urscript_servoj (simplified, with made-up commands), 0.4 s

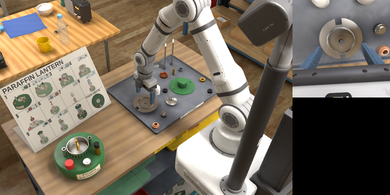R joints -8 33 120 1 28 -83, 506 65 72, -1 1 -100, -100 0 1, 91. Torso joints 559. Base. Camera -321 721 1074, 56 -45 -69, -63 -78 0
servoj([-0.1415, 0.5690, 2.0880, 0.0151, 0.4953, -1.4474])
rq_move(44)
set_torso([0.559])
set_base([0.000, 0.000, 0.0000])

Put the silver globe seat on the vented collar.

servoj([-0.1357, 0.6069, 2.0888, 0.0047, 0.4548, -1.4423])
